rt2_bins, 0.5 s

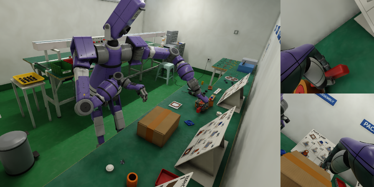R 305 112 1017, 51 29 -81, 70 40 59, 0, tips 12 51 121, 21 45 123, 4 54 126, -13 51 122. L 420 595 873, -6 12 -99, -85 -53 -1, 19, tips 18 -24 125, 20 -56 125, 3 -60 126, -11 -41 114. Base. Camera 1015 -440 1522, -72 52 -46, 55 83 8

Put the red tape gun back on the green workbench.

0 128 128 128 128 128 128 255 128 128 128 128 128 128 128 128 128 128 128 128 130 124 104 121 123 127 246 128 128 127 128 128 128 128 129 127 128 125 129 128 128 128
